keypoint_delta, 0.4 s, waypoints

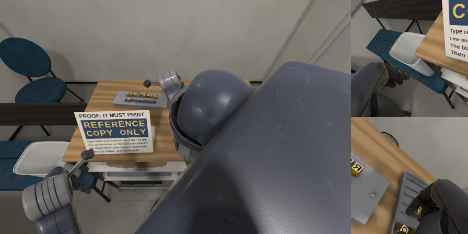R -6 559 528, 10 99 -4, 11 3 99, 16, tips 15 25 124, 15 68 125, 6 43 74, -10 40 66, -22 39 60. L -352 542 108, 0 100 0, 88 0 -47, 96, tips 15 12 123, 21 -106 124, 4 -106 125, -13 -107 122, -28 -104 102. Base. Head -62 54. Camera 639, 0 81 59, 100 0 0

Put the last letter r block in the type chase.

R571511463517498501518497501t500500500i500500500m500500500r500500499l501500500 L500500500 B500500500 E501500
